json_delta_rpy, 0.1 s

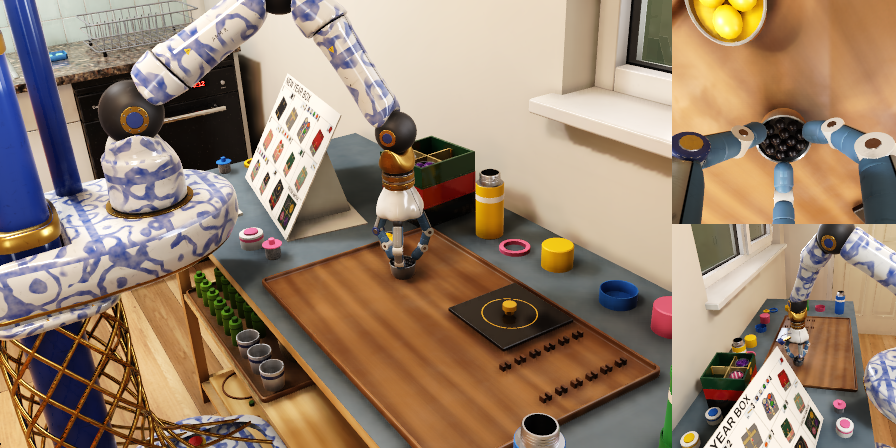R 469 -213 48, 0 0 -100, 35 -94 1, 37, tips 0 -25 145, 23 13 146, -24 13 145. Base. Camera -187 -1277 725, 40 81 -43, 88 -47 -8

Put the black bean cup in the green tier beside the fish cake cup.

{"arm": {"position": {"x": -0.3, "y": -0.2, "z": 0.9}, "grip": 0.15, "index": {"index_x": -1.6, "index_y": -1.0, "index_z": -1.4}, "middle": {"middle_x": 1.6, "middle_y": -1.0, "middle_z": -1.4}}}
